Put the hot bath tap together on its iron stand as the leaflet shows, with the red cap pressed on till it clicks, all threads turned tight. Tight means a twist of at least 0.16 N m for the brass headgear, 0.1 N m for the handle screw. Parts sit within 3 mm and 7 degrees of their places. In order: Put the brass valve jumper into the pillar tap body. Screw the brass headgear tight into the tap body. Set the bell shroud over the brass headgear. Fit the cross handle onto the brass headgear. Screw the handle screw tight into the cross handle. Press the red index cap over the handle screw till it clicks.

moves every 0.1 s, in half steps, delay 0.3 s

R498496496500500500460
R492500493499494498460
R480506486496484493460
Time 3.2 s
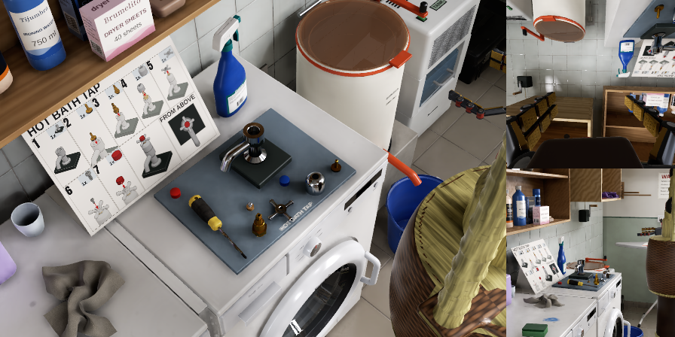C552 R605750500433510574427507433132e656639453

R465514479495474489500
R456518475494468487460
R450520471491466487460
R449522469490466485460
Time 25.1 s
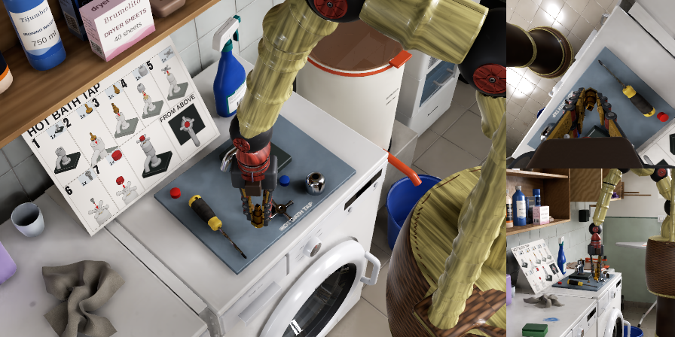C552 R488798449500600499400500508023e527635431

R497448593501510497500
R497450593502510499500
R497450593503508501500
R498450592503508501500
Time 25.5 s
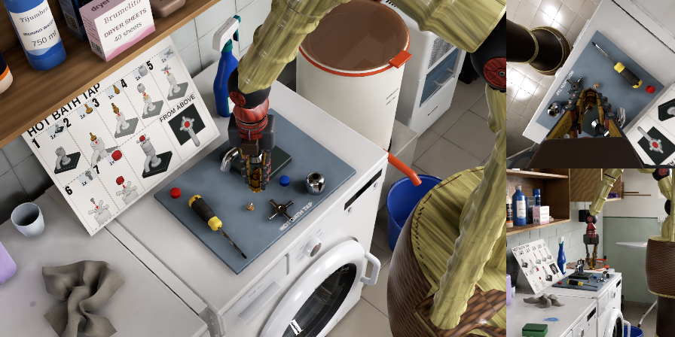C552 R487784465500600498401500514023e535627436

R498450592502508499500
R498460586500506500500
R498472577500506500500
R501492555
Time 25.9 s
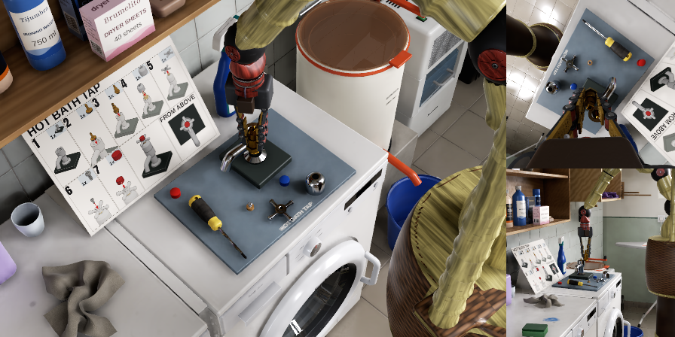C552 R486775485500600499402500520023e540625443

R501510529
R503518505
R503508496
R503498496
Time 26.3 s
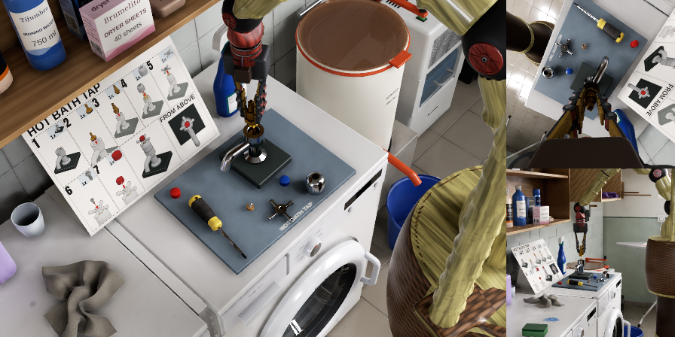C552 R486771500501600498403501523023e541627450

hold
hold
hold
R504498500501498502500
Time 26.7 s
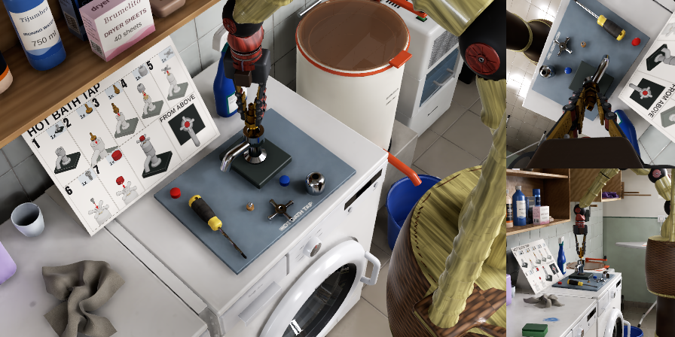C552 R486774499500600499403501523023e540629451

R504502500
R506504499500498500500
R504506500
R502508499
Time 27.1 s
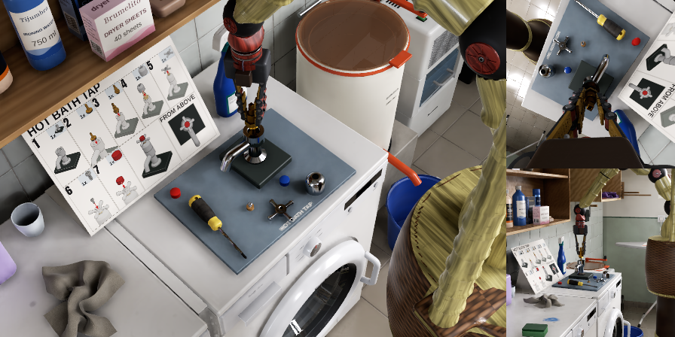C552 R486774500500600499403500523023e540629451

R504508498
R504506498
R504506498
R504506498
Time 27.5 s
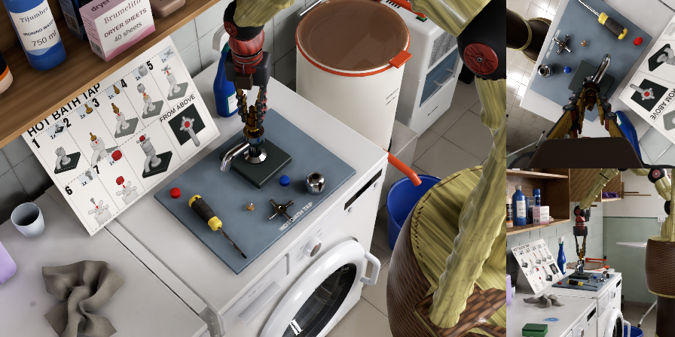C552 R486777500500600499402500522023e539631452

R502506499
R503506501
R504504500
R504496498
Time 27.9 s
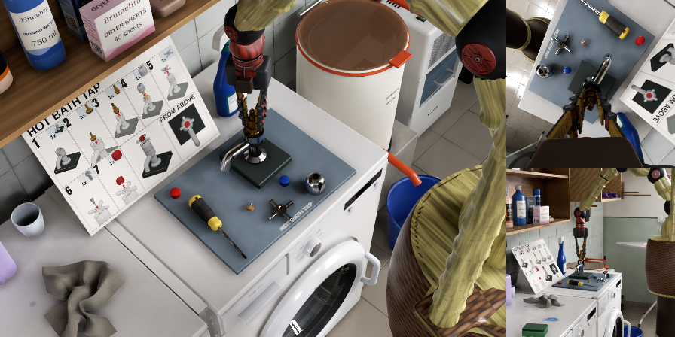C552 R486779500500600499402500522023e539632452

hold
hold
hold
hold
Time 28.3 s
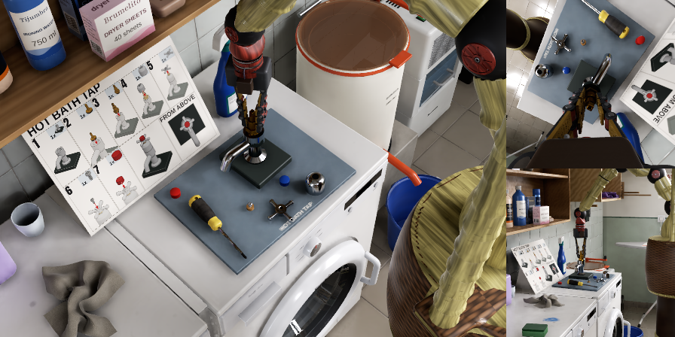C552 R486780500500600499402500522023e538633453

hold
R504496500500516500500
R504496500500536500500
R504496500502566499500
R504496500501594497500
R504496498501608497500
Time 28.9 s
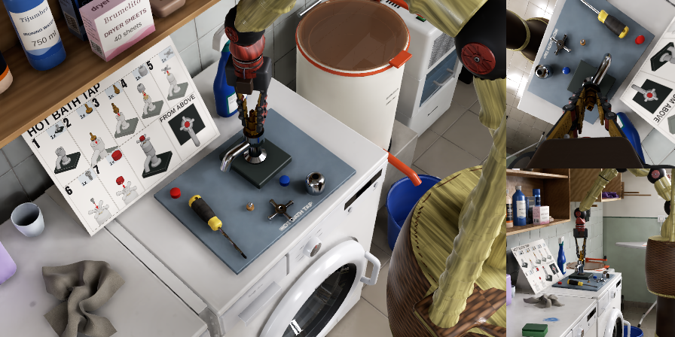C552 R486780500500600499403500526023e539633453

R504496498499612498500
R504496498499612498500
R504496498499612498500
R504496498499610498500
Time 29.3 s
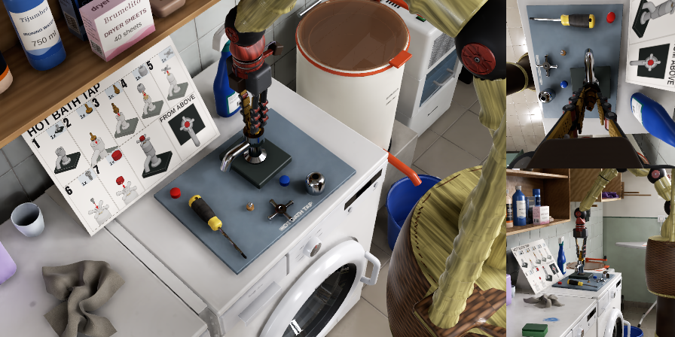C552 R486780500500600500436500577023e539632452

R504496498499610498500
R504496498501612497500
R504496498501612497500
R504496498500612500500
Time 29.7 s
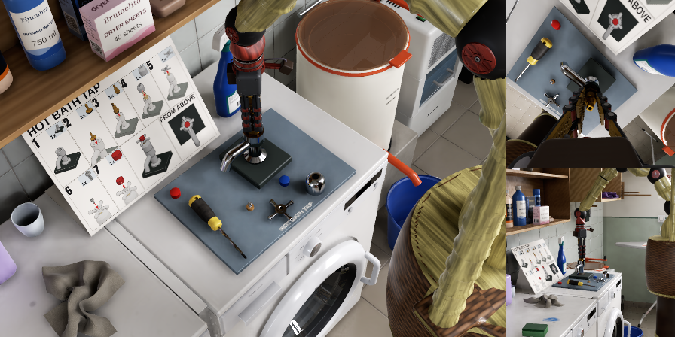C552 R486780500500600500511500599023e539633452

R504496498500612500500
R504496498502610499500
R504496498502610499500
R504496498501612497500
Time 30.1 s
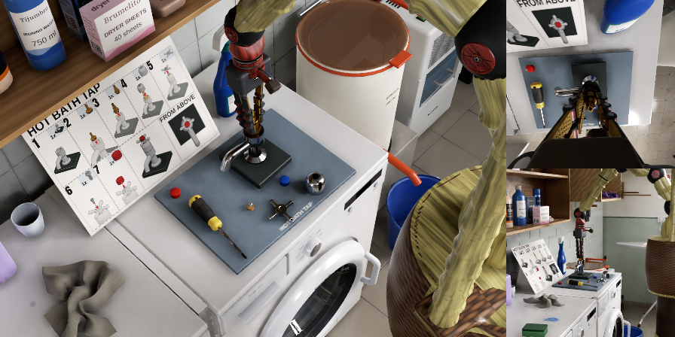C552 R486780500500600499580500560023e539633453

R502496499499612498500
R502496499500612500500
R502496499502612499500
R502496499501610497500
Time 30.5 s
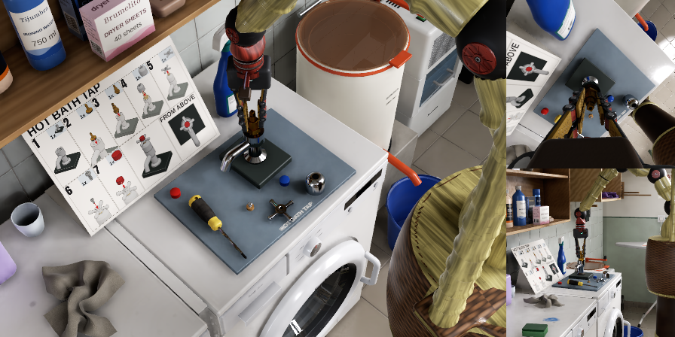C552 R486780500500600500599500484023e539633452

R502496499501610497500
R502496499502612499500
R502496499502612499500
R502496499502612499500
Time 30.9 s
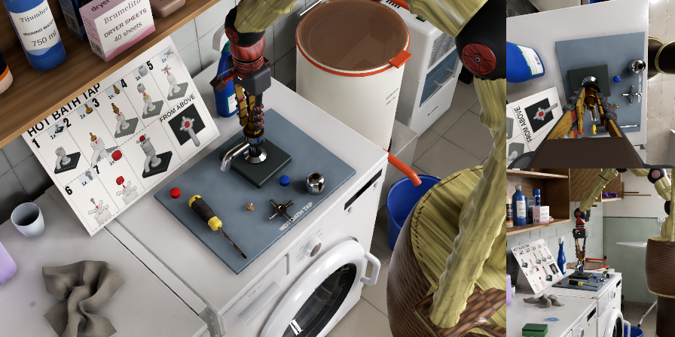C552 R486780500500600499557499418023e538633452

R502496499502604499500
R502496499502566499500
hold
hold
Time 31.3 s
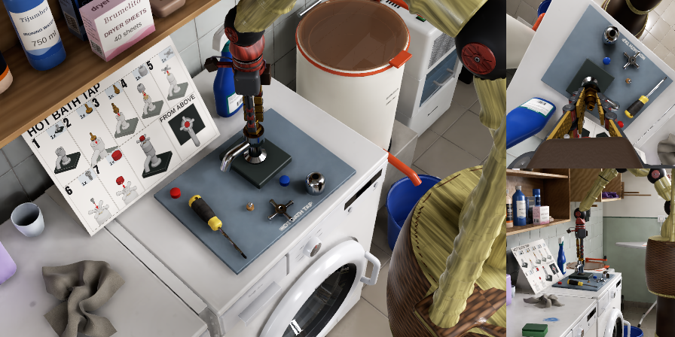C552 R486780500500600499479499402023e538633453

hold
R502496499500500500510
R503496501500500500509
R503496501503498501500
R503496501501490502500
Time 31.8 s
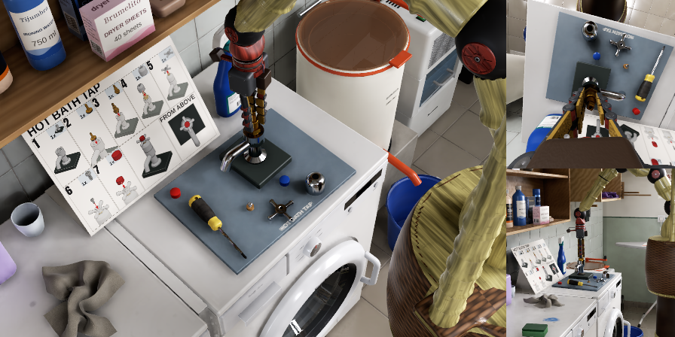C552 R486780500500600499452499412023e538633453

R504496498500452500500
R505496497500412500500
R504496498499390503500
R504496498499386503500
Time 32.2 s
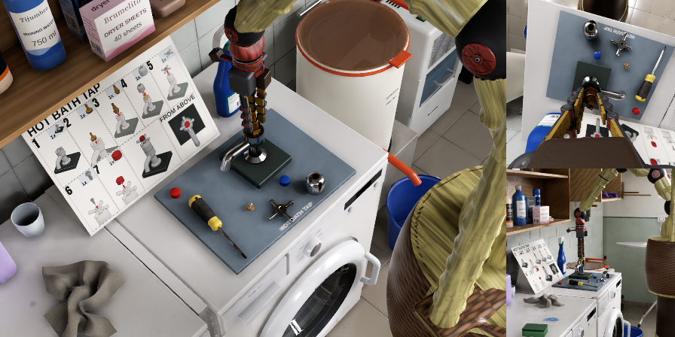C552 R486780500500600500453500412027e538633453

R504496500499386503500
R504496498498388501500
R504498498498388501500
R504498498501386502500
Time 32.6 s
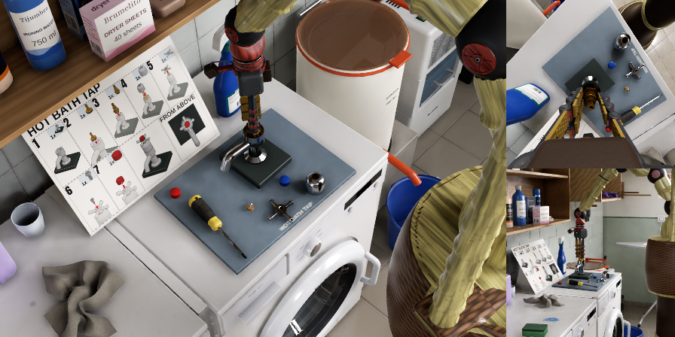C552 R486780500500600499514499401032e539633452

R504496500499386503500
R504494500499386503500
R504496500498386501500
R504498498500388500500
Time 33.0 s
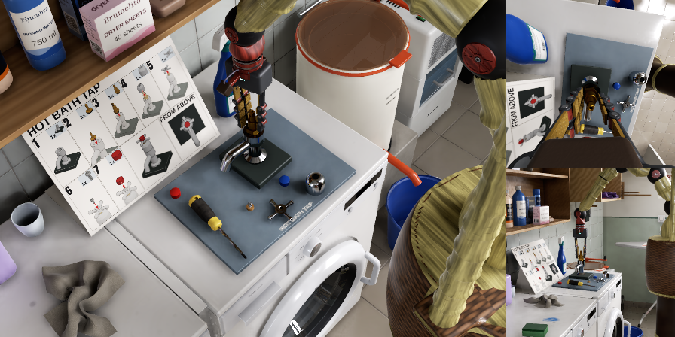C552 R486780500500600500588500452032e539633452

R502498499501388502500
R502496499499386503500
R503496501499386503500
R503496501499386503500
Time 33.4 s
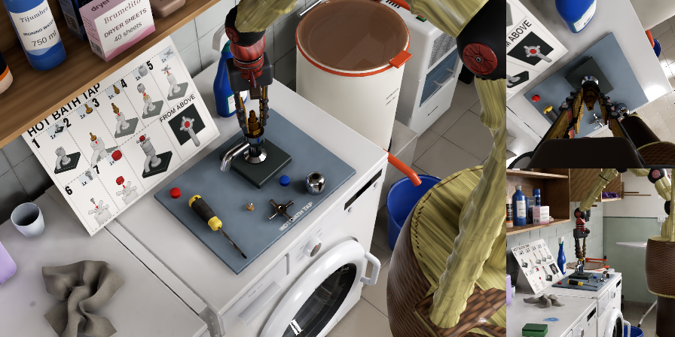C552 R486780500500600499595500532032e539633452

R504496500498388501500
R504496498500388500500
R502496499501386502500
R502496499499386503500
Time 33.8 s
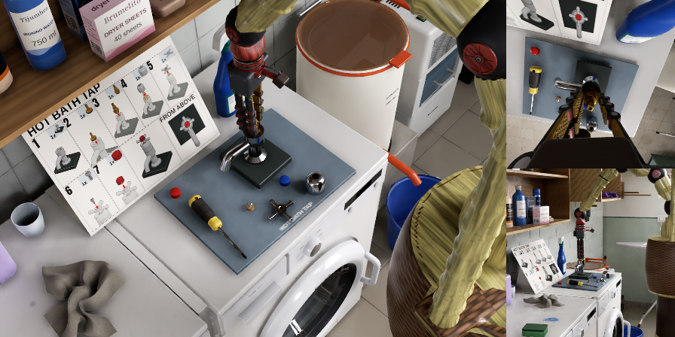C552 R486780500500600499541501591032e539633452

R502496499499386503500
R502496499499386503500
R502496499499388503500
R503496501501388502500
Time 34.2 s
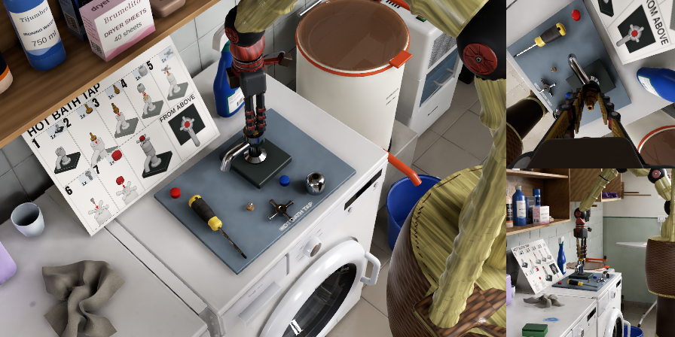C552 R486780500500600499461501592032e539633452

R504498500501386502500
R504496498498386501500
R504496498498386501500
R502496499499394503500
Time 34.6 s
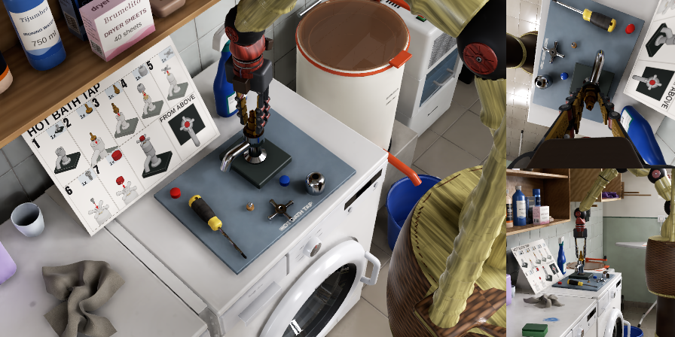C552 R486780500500600499406500534032e539633452

R504496498501434502500
R504496498500474500500
R504496498500496500500
hold
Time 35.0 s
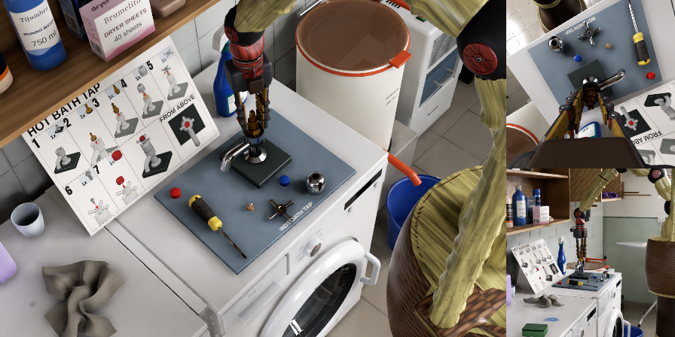C552 R486780500500600499407500463032e539633452

R502496499500502500468
hold
hold
R504498498501502502500
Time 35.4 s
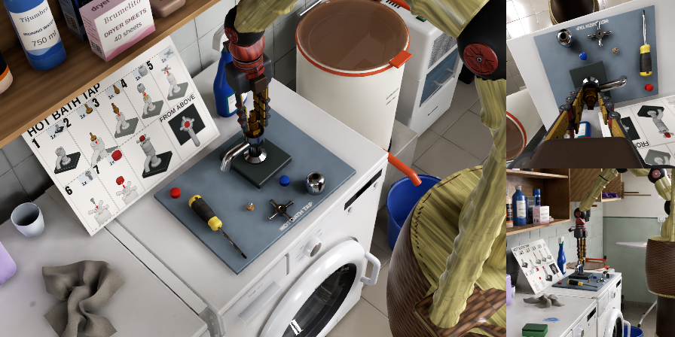C552 R486780500500600500416500445032e539633452

R504498498501510502500
R504496500500548500500
R503496501499588498500
R503496501501610497500
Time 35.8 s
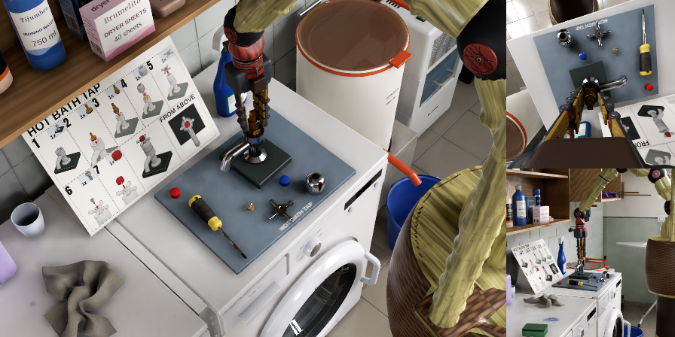C552 R486780500500600500416500446030e539633452

R504496500502614499500
R504496500502614499500
R504496500501612497500
R504496500501612497500
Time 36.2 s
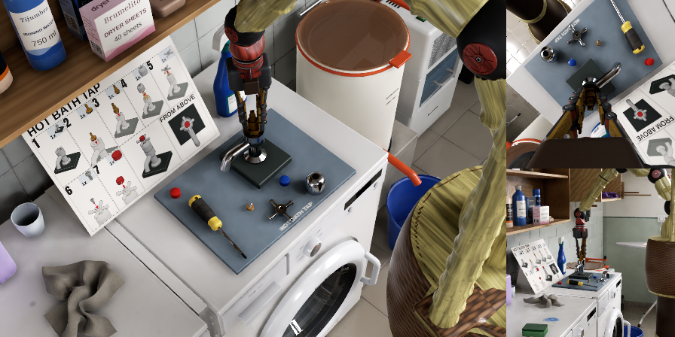C552 R486780500500600499400500496023e539633452

R504496500501614497500
R504496500499614498500
R504496500499614498500
R504496498499614498500
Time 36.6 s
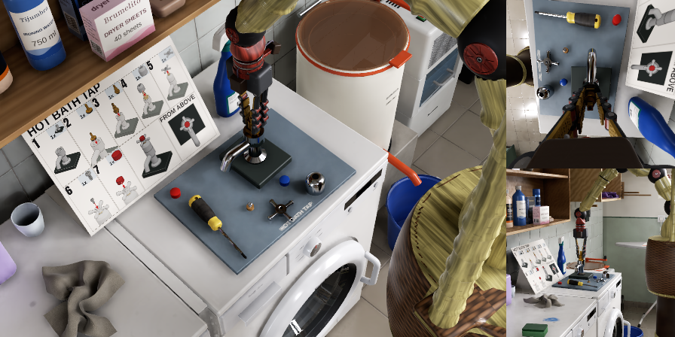C552 R486780500500600500429500571023e539633452

R504496498499614498500
R504496498499614498500
R504496498501612497500
R504496498501612497500
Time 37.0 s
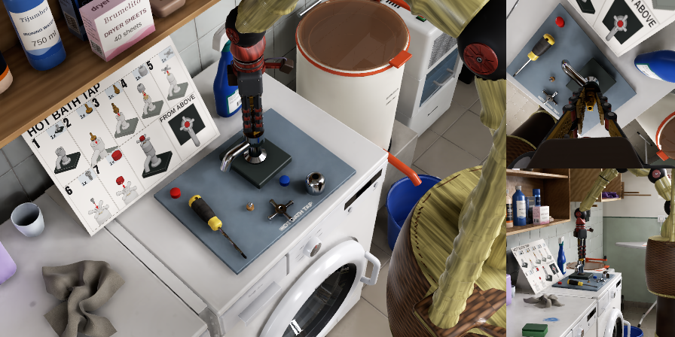C552 R486780500500600500494500600023e539633452

R504496498502614499500
R504496498500614500500
R504496498500614500500
R504496498501614497500
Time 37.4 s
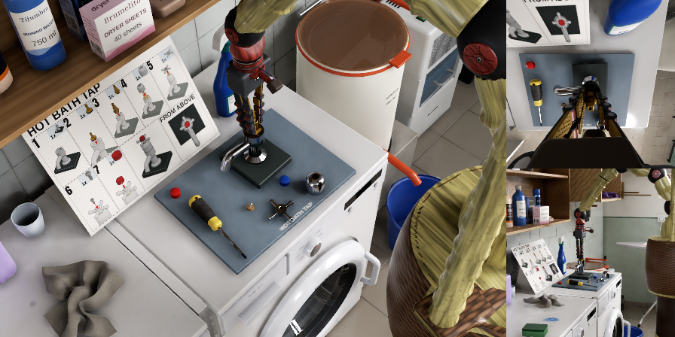C552 R486780500500600500576500565023e539633452

R502496499501614497500
R502496499501614497500
R502496499502614499500
R502496499502612499500
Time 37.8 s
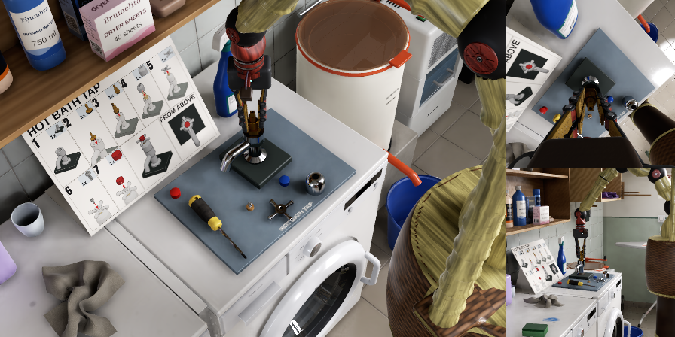C552 R486780500500600499600500498023e539633452

R502496499500612500500
R502496499500614500500
R502496499502614499500
R502496499501614497500
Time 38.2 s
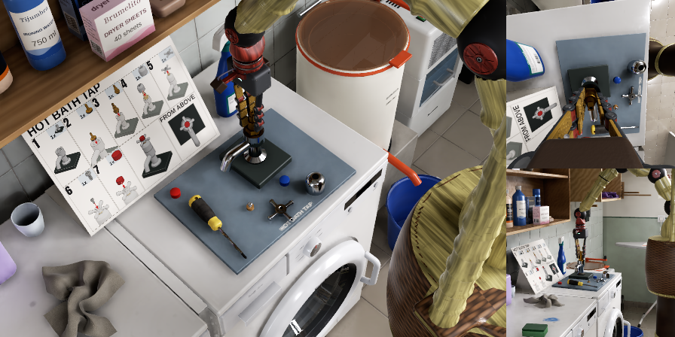C552 R486780500500600500558499419023e539633452

R503496501501606497500
R503496501502568499500
hold
hold
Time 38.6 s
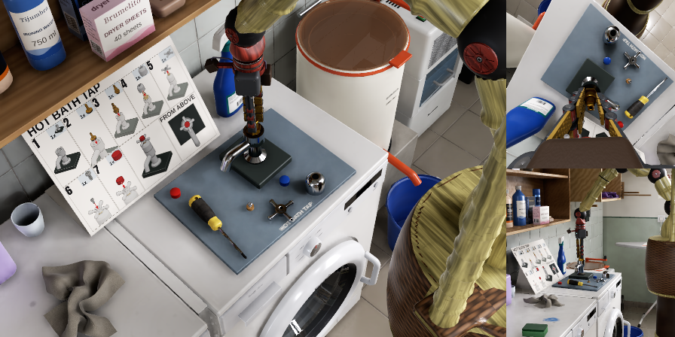C552 R486780500500600499490499401023e539634452

hold
R504494498500500500510
R504494498500500500509
R504492498502498499500
R504492498503490501500
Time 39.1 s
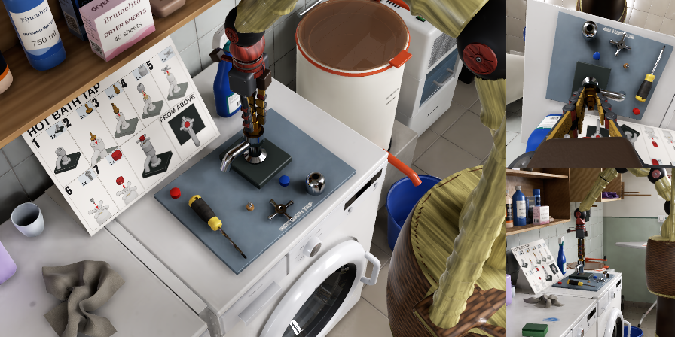C552 R486780500500600499452499413023e539634453

R504494498501452502500
R504498498498412501500
R503498501498390501500
R503498501498386501500
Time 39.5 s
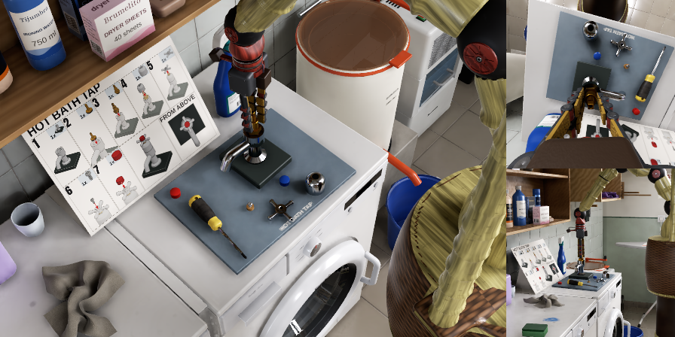C552 R486780500500600499452500412027e539633452

R504498498499386503500
R504496498499388503500
R505496497499388503500
R504496498501386502500
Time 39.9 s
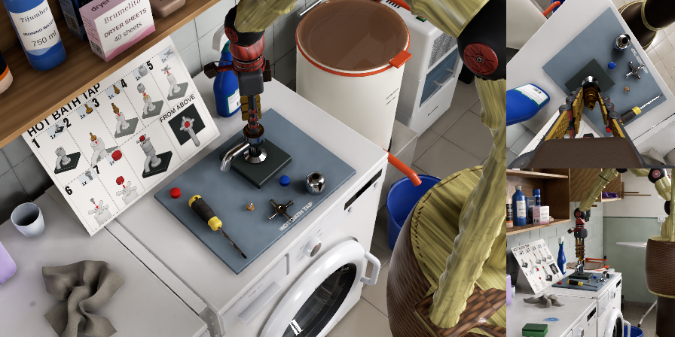C552 R486780500500600499524499403032e539633452

R504498498501386502500
R502496499498386501500
R504496500498388501500
R504496500499388503500
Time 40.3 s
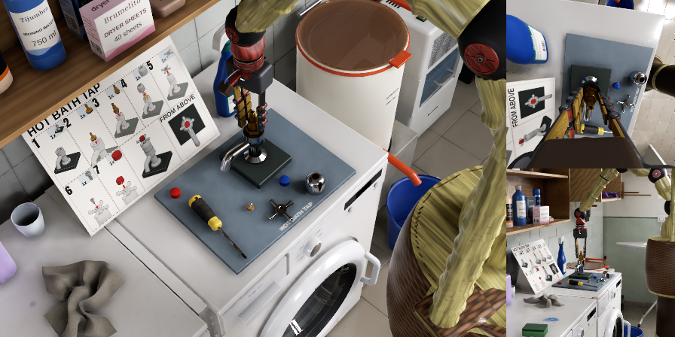C552 R486780500500600499582500442032e539633452

R504498500499386503500
R504496498500386500500
R502496499500386500500
R502496499499388503500
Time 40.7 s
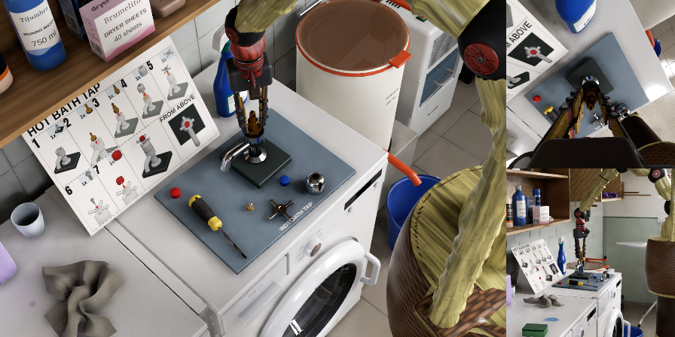C552 R486780500500600499595500531032e539633452

R503498501499388503500
R504498500499386503500
R504496498499386503500
R504496498501386502500
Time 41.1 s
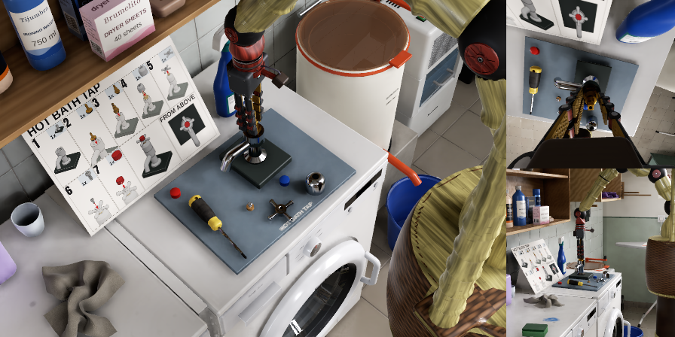C552 R486780500500600499542501591032e539633452

R502496499501388502500
R502496499500388500500
R502496499498386501500
R502496499499386503500
